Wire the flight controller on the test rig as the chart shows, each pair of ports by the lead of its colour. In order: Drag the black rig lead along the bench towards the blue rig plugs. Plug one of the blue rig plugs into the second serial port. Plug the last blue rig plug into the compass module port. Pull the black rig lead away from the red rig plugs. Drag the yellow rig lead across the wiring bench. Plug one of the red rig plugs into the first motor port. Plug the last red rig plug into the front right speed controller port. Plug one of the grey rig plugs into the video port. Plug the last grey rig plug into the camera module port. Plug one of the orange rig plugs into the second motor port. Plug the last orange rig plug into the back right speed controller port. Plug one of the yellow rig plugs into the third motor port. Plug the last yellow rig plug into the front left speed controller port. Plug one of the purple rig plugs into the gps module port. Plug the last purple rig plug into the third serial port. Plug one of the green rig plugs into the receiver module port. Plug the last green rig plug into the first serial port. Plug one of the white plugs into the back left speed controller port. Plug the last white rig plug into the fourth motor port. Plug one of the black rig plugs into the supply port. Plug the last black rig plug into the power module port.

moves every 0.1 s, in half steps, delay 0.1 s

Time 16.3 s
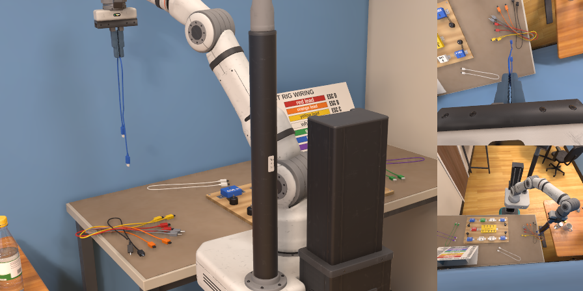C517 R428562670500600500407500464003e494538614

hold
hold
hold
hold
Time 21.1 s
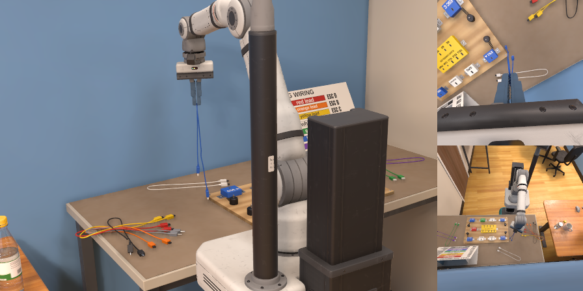C517 R479605703500600500400500498003e518531619

hold
hold
hold
hold
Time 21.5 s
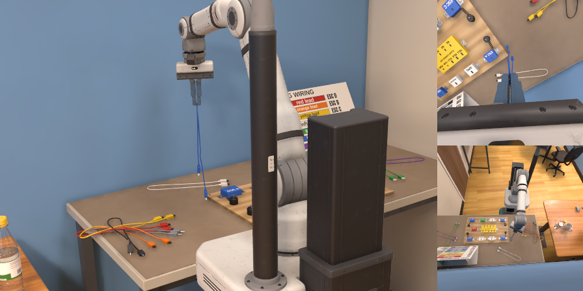C517 R479605703500600500400500498003e518531619

hold
hold
hold
hold
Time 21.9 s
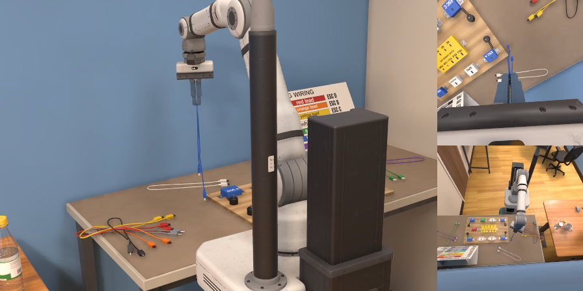C517 R479605703500600500400500498003e518531619

hold
hold
R492522499
R482544499
